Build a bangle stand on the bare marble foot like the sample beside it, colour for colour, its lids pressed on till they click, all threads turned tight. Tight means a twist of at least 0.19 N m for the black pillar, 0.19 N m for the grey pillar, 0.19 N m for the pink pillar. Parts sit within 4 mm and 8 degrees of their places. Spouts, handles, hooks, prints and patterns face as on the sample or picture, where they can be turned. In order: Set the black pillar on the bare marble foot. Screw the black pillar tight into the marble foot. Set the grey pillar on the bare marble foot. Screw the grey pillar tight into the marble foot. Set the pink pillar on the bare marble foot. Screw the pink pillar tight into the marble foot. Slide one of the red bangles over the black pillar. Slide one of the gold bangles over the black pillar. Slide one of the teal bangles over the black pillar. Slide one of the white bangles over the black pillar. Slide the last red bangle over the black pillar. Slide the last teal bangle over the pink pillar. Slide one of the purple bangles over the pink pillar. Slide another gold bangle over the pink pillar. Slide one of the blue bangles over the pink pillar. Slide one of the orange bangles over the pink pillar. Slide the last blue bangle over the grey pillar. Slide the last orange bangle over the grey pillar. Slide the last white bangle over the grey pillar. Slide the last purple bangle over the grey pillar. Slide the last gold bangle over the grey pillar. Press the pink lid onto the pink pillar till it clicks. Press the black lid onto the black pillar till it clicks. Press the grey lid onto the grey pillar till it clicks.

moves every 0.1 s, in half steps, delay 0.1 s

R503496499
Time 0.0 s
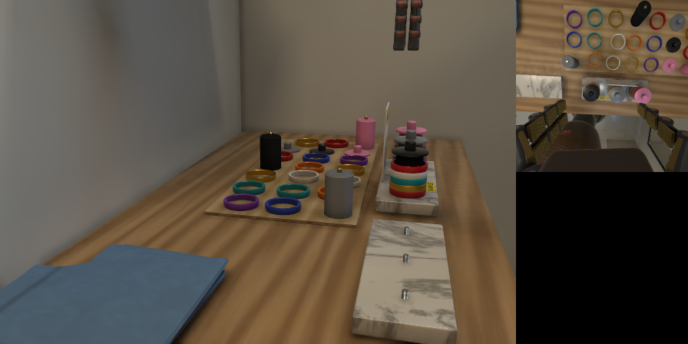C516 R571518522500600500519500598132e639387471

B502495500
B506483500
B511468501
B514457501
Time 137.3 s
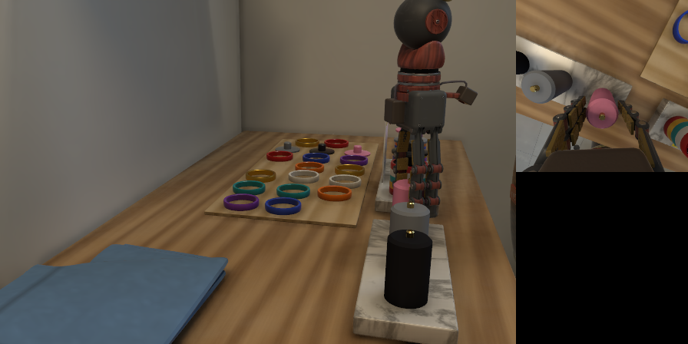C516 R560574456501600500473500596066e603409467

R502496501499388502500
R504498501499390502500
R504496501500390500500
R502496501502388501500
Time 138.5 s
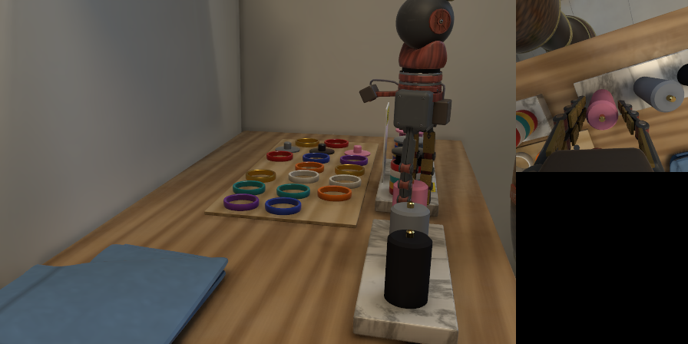C516 R560574456500600501456501410066e603409466

R501498503500484500500
hold
R502496501
hold
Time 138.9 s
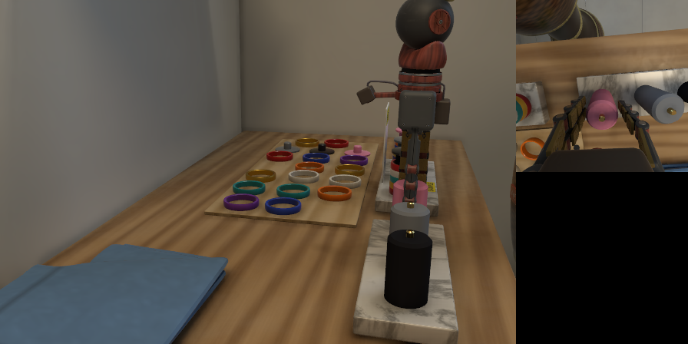C516 R560574456500600501468500405066e603409466

hold
R503496503500500500480
hold
hold
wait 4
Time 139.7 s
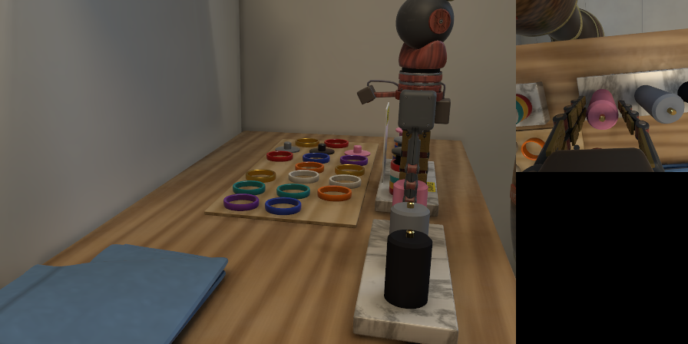C516 R560574456500600501468501405066e603409466

hold
hold
hold
hold
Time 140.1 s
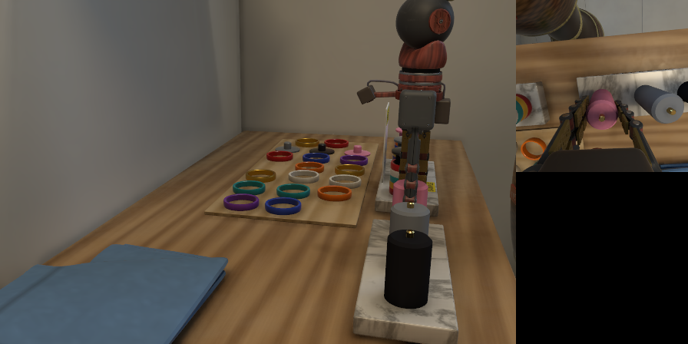C516 R560574456500600501468501405053e603409466

hold
R502498501500516500492
R502498501500546500500
R504498501500574500500
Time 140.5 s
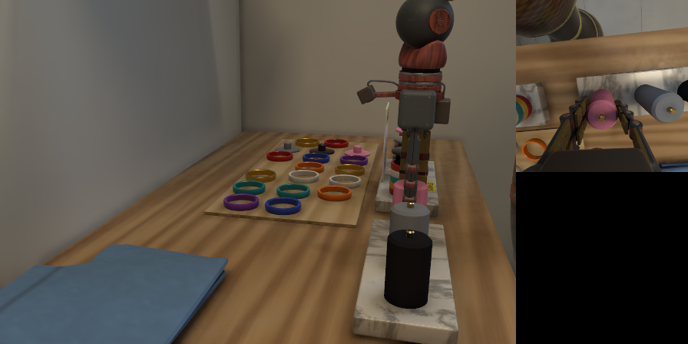C516 R560574456500600501464501407052e603409466

R504498501500596500500
R504498501500608500500
R504498501500612500500
R504498501499612502500
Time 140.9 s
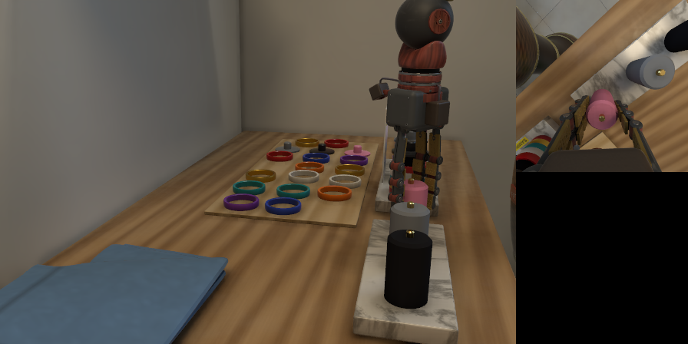C516 R560574456500600501414501449052e603409466

R504498501499612502500
R506498502497612501500
R506498502497612501500
R506498502500612500500
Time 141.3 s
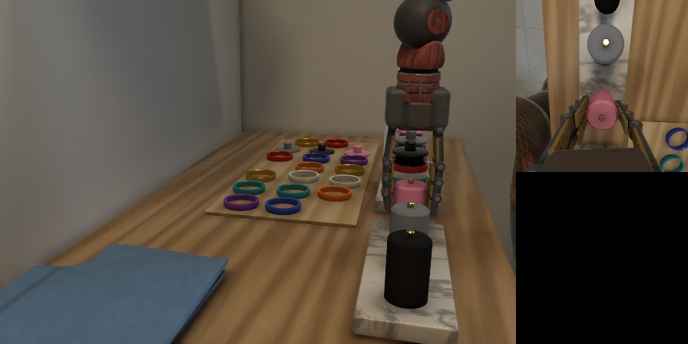C516 R559574456501600500404500529052e603409466

R506498502500612500500
R506498502500612500500
R506498502500612500500
R506498500500612500500
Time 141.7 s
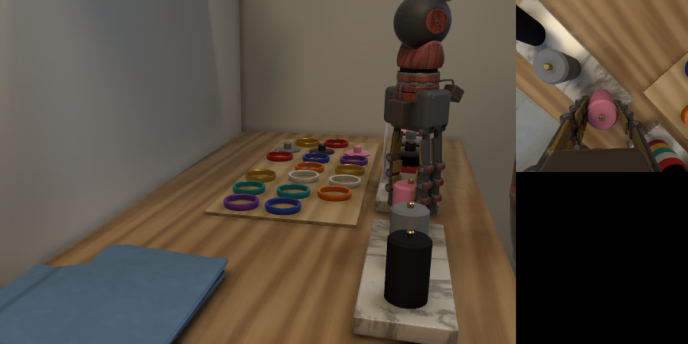C516 R559574456500600500457500590052e603409467

R506498500498612499500
R506498500498612499500
R506498500498612499500
R506498500498612499500
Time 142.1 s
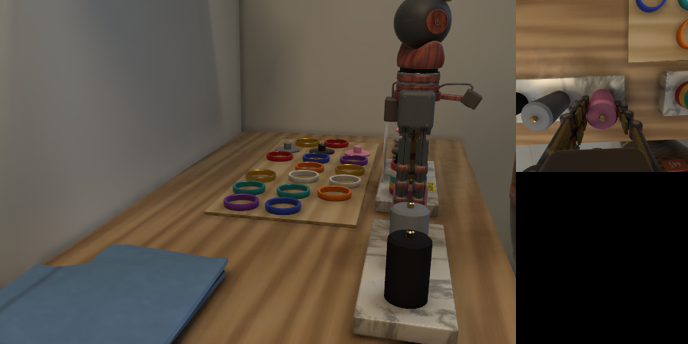C516 R559574456500600500538500593052e603409467

R507498498498612499500
R507498498498612499500
R505498498497612501500
R505498498497612501500
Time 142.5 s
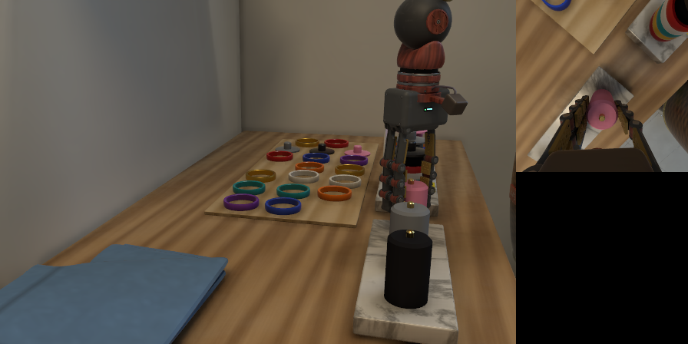C516 R559574456500600500594500535052e603409466

R505498498497612501500
R505498498497602501500
R504498500499588502500
R503498499499562502500
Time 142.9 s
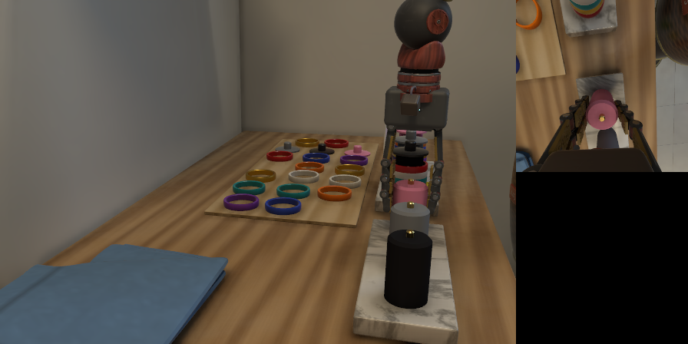C516 R560574456500600500590500456052e603409466

R503498499499528502500
hold
hold
R503498499499500502514
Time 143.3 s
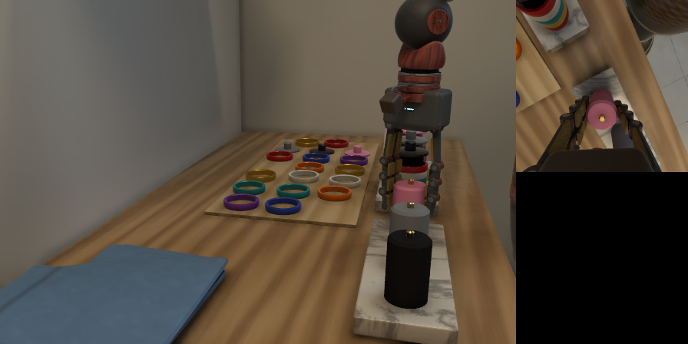C516 R560574456500600500574500433052e603409466

hold
hold
hold
hold
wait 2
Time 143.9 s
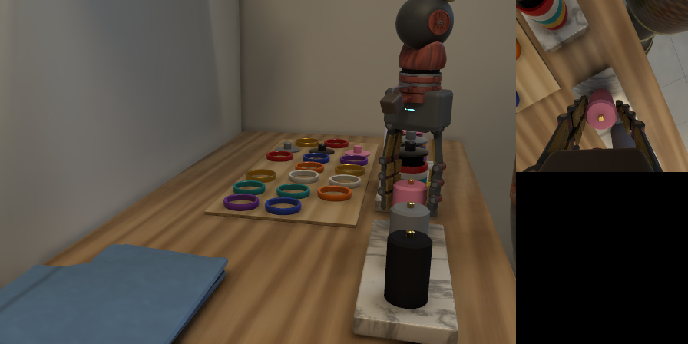C516 R560574456500600500574500433061e603409466

R503496503
R503496503500494500500
R502496501500470500500
R502496501500440500500
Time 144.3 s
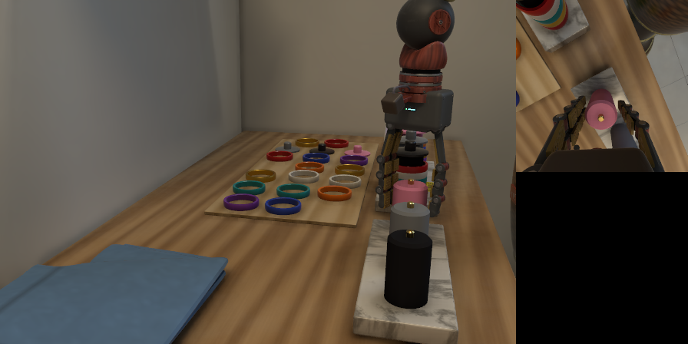C516 R560574456499600500575500434066e603409467

R502498501500414500500
R502498501500398500500
R502496501500390500500
R503496503500388500500
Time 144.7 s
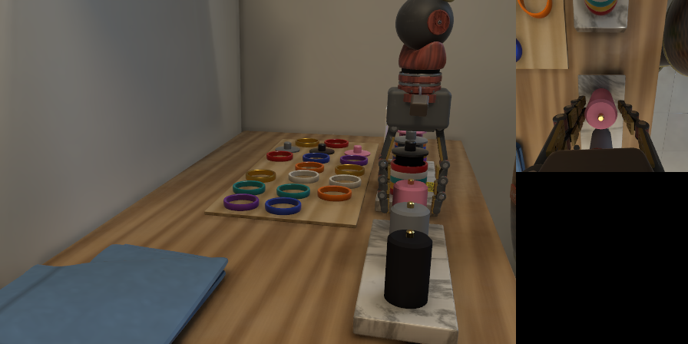C516 R560574456500600500599500487066e603409467

R503496503500388500500
R502496501500388500500
R502496501500388500500
R502498501500388500500
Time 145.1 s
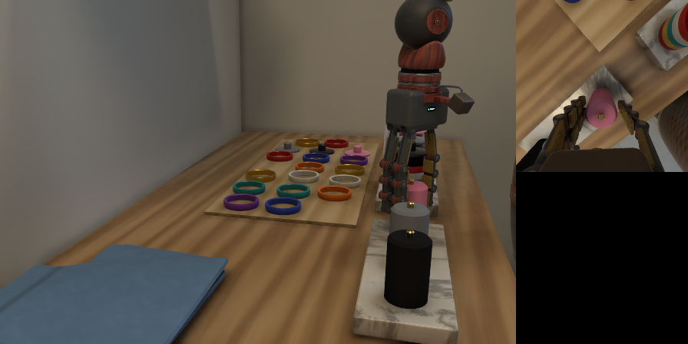C516 R560574456500600500576500565066e603409467

R501498503500388500500
R501496503499390502500
R501496503499390502500
R504496501500388500500
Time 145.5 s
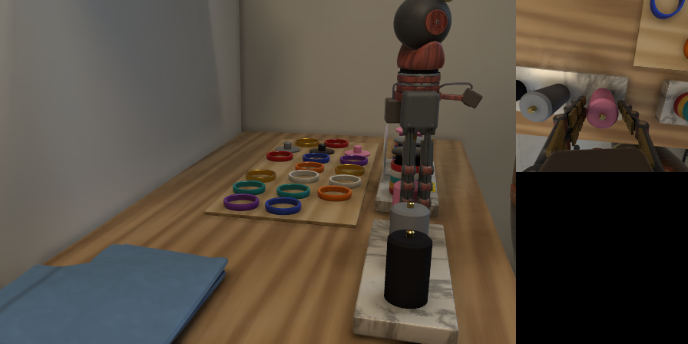C516 R560574456501600500504500600066e603409467

R502496501502388501500
R502496501502388501500
R502498501500388500500
R502498501500390500500
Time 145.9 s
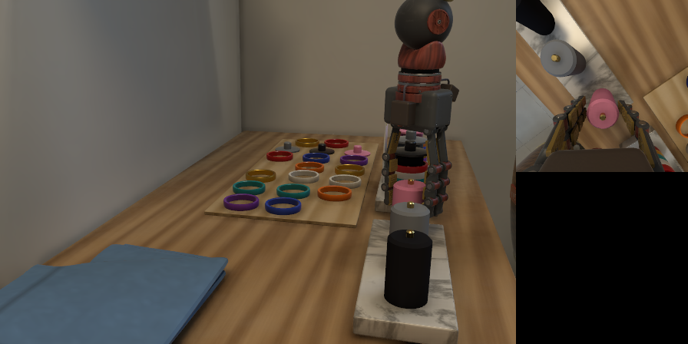C516 R560574456501600501429500570066e603409466

R501496503500390500500
R504496501500388500500
R504496501500388500500
R502498501500388500500
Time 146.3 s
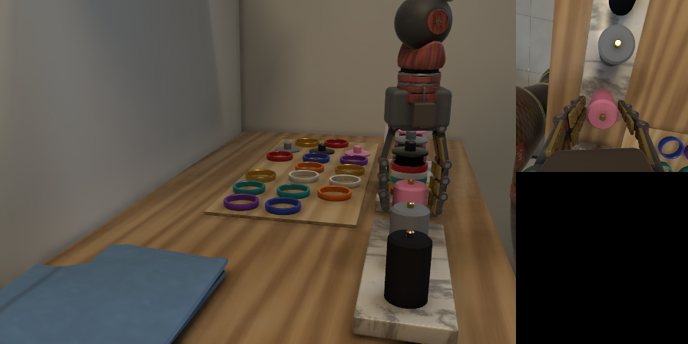C516 R560574456501600501400501495066e603409466

R501498503499388502500
R502498501499392502500
R504496501500406500500
R504496501500424500500
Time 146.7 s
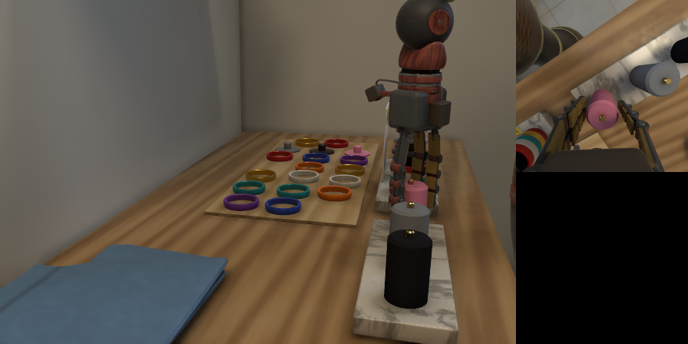C516 R560574456500600500436500423066e603409466

R502496501500456500500
hold
hold
hold
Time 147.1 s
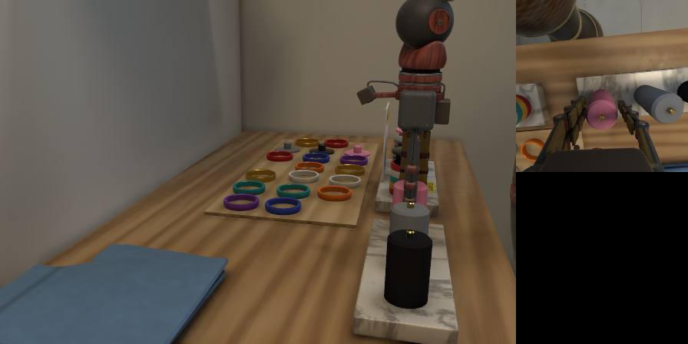C516 R560574456500600500467500405066e603409466

R503498503500500500480
hold
hold
R502496501
hold
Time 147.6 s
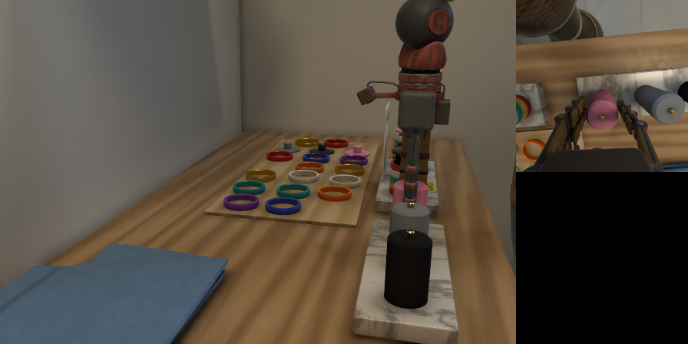C516 R560574456500600500467500406060e603409466

hold
hold
R502496501499500502492
R502496501499516502500
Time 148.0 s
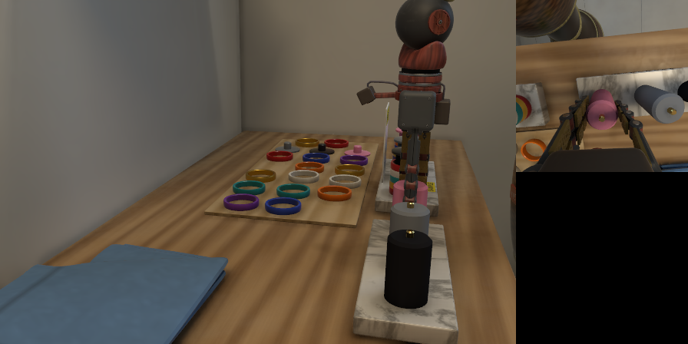C516 R560574456500600500467500406053e603409466

R502496501500544500500
R502496501500574500500
R501496503500596500500
R503496503500608500500
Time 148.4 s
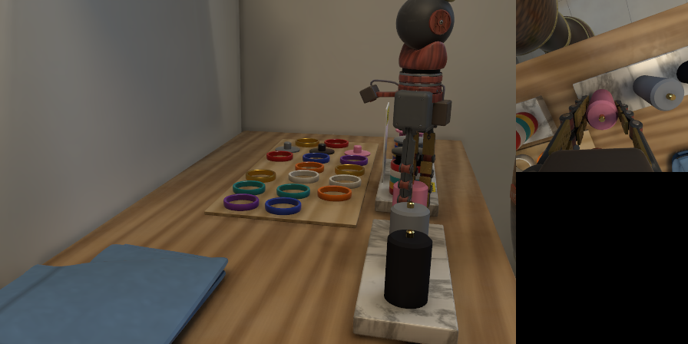C516 R560574456500600501440500420052e603409466

R503496503500612500500
R503496503498612499500
R503496503498612499500
R505496504500612500500
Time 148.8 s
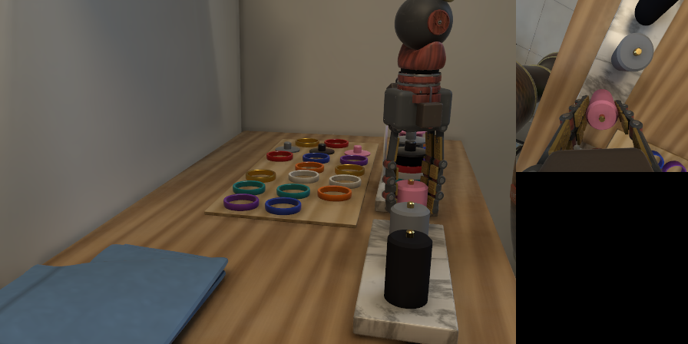C516 R560574455500600501401501488052e603409466

R506496502500612500500
R506496502500612500500
R506496502500612500500
R507496503500612500500
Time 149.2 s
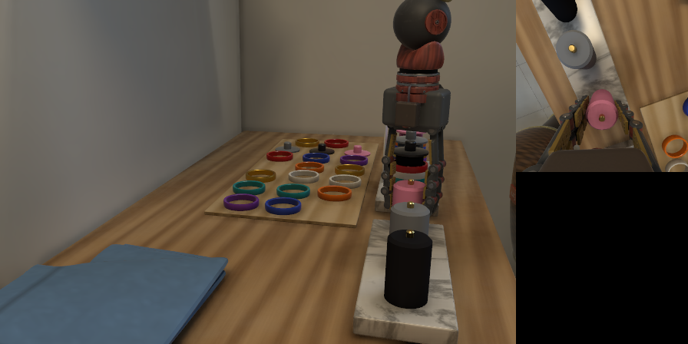C516 R559574456500600500425500566052e603409467

R507496503500612500500
R508496501500612500500
R508496501499612497500
R508496501499612497500
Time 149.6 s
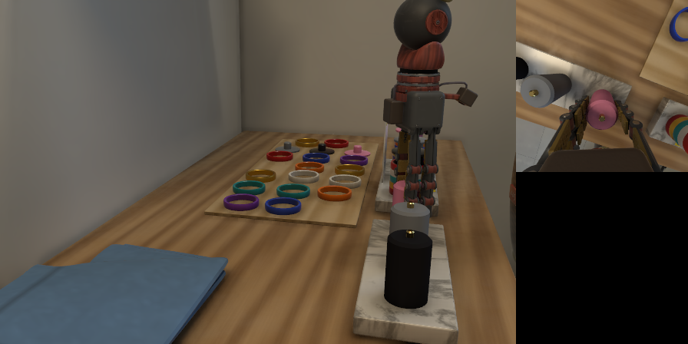C516 R559574456500600500498500600052e603409467

R506496500498612499500
R507496498498612499500
R507496498498612499500
R507496498498612499500
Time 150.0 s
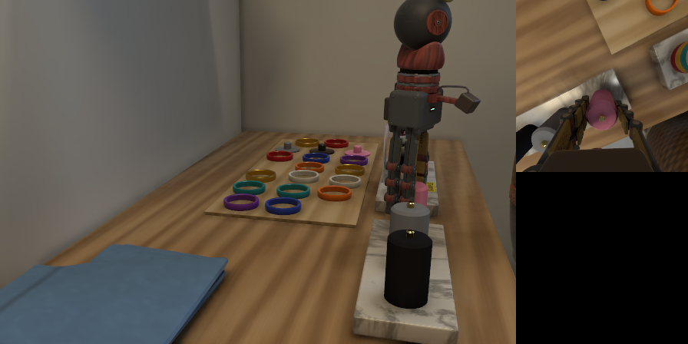C516 R559574456500600500572500569052e603409467

R505496498498612499500
R505496498497612501500
R505496498497612501500
R505496498497602501500
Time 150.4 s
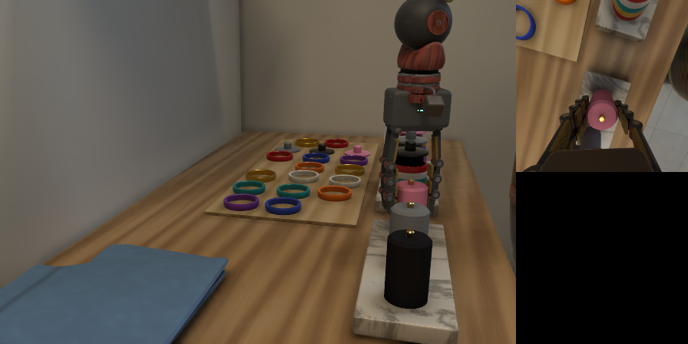C516 R560574456500600500600500493052e603409466

R503496497497586501500
R503496499499560502500
R503496499499528502500
R503496499499508502500
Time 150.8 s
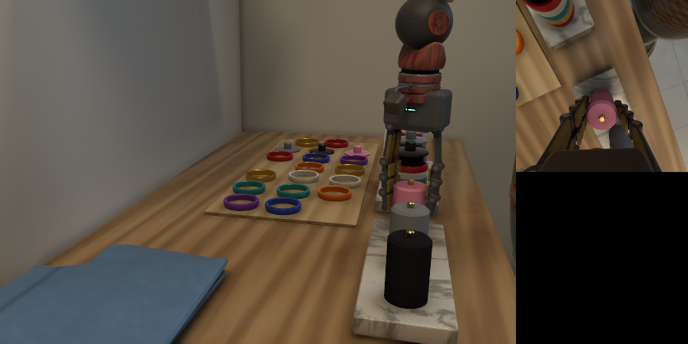C516 R560574456500600500576500435052e603409466

hold
hold
R503496499500498500514
hold
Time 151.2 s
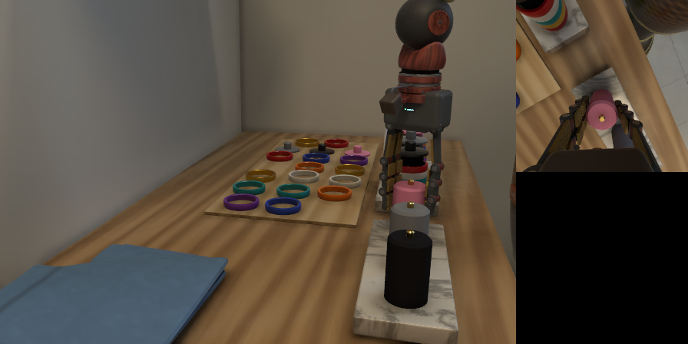C516 R560574456500600500574500433052e603409466

hold
hold
hold
hold
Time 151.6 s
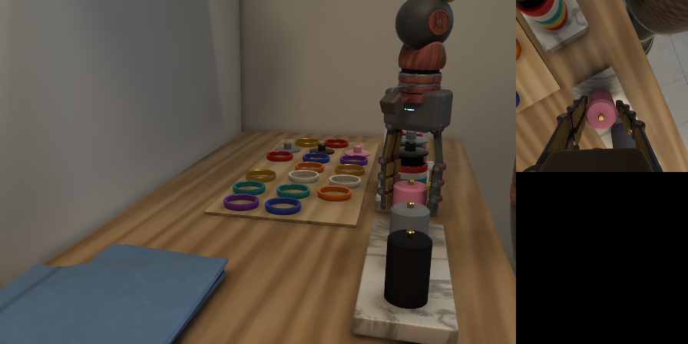C516 R560574456500600500574500433062e603409466

hold
hold
R502498501499484502500
R502498501499456502500
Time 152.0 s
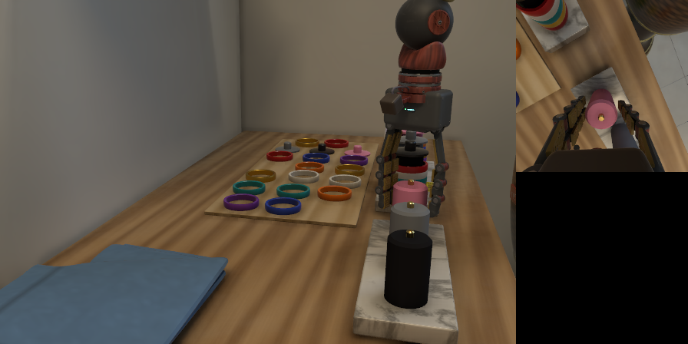C516 R560574456500600500575500434067e603409466

R504496501500428500500
R504496501500406500500
R502496501500394500500
R503498503500392500500
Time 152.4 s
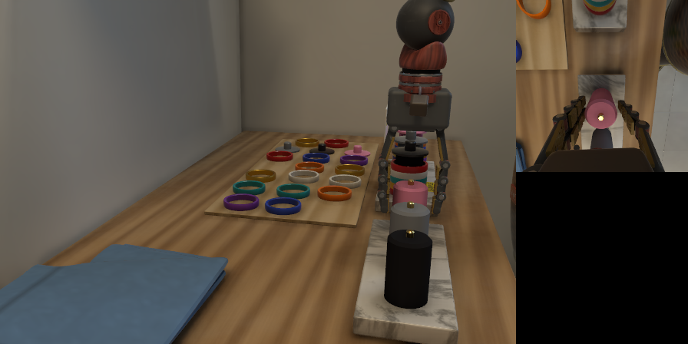C516 R560574456499600499599500486067e603409467

R503498503500392500500
R502496501500390500500
R502496501500390500500
R502496501500390500500
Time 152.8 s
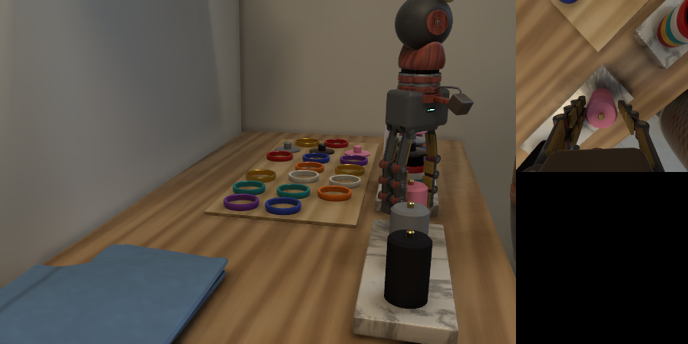C516 R560574456500600499578500562067e603409467

R501496503500390500500
R501496503500390500500
R501498503499392502500
R502498501499392502500
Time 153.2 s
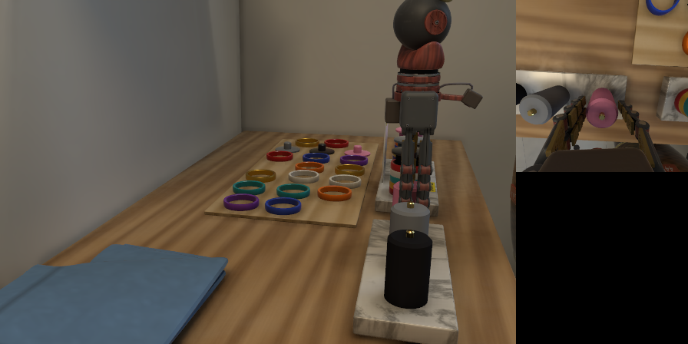C516 R560574456501600500508500600067e603410467

R502496501502390501500
R502496501502390501500
R502496501500390500500
R504498501500390500500
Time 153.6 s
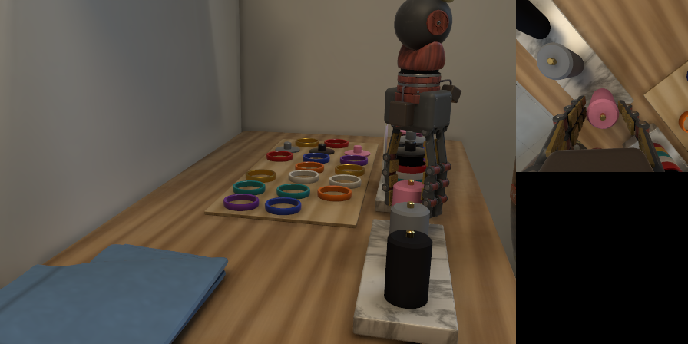C516 R560574456501600500433500575067e603410466

R501496503500392500500
R504496501500392500500
R502496501499390502500
R502498501499390502500
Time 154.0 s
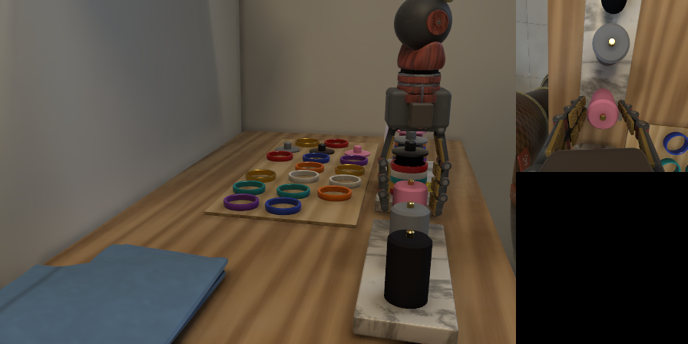C516 R560574456501600501400501503067e603410466

R501498503500390500500
R501496503502390501500
R502496501500400500500
R502496501500414500500
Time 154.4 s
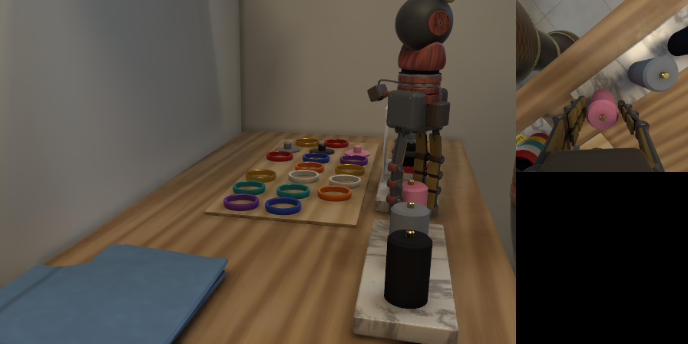C516 R560574456500600501429501429067e603410466

R502498501500440500500
Re483494493
R504496501499494502500
hold
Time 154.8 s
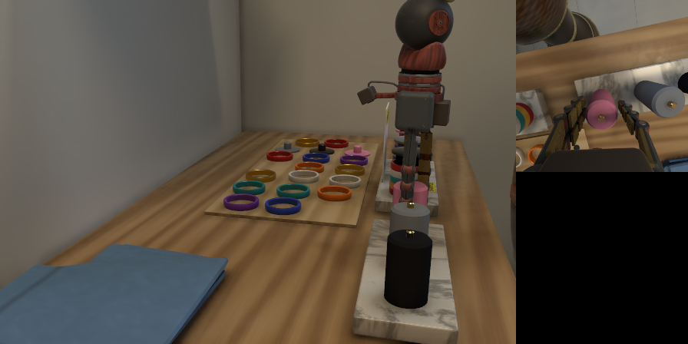C516 R560574456500600501458500409067e602409466

hold
R504498501500502500480
R502498501
hold
